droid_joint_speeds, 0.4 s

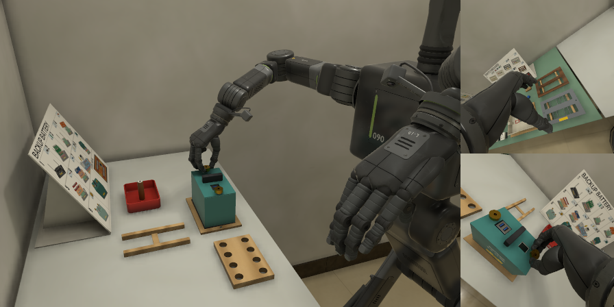R joints 101 89 -110 123 64 -50 36, 397 -372 124, 0 0 -100, 99 12 0, 16, tips 15 30 124, 24 60 125, 6 61 126, -10 43 56, -22 42 51. L joints 87 63 -49 119 76 -101 49, 418 282 340, 0 0 -100, -100 0 0, 96, tips 15 12 123, 21 -106 124, 4 -106 125, -13 -107 122, -28 -104 102. Torso joints 362. Base. Camera 751 561 627, -38 -82 -42, -91 42 0

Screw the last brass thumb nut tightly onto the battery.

[0.07, -0.50, -0.14, 0.18, -0.57, -1.21, 2.28, 0.98, -0.004, 0.001, 0.000, 0.000, 0.000, 0.000, 0.000, 0.000, 0.000, 0.000, 0.000, 0.000, 0.000, 0.000, 0.000, -0.04, 0.00, 0.03, 0.01, -0.01, -0.01, 0.00, 0.00, 0.000, 0.000, 0.000, 0.000, 0.000, 0.000, 0.000, 0.000, 0.000, 0.000, 0.000, 0.000, 0.000, 0.000, 0.000, 0.004, 0.000, 0.000, 0.000]
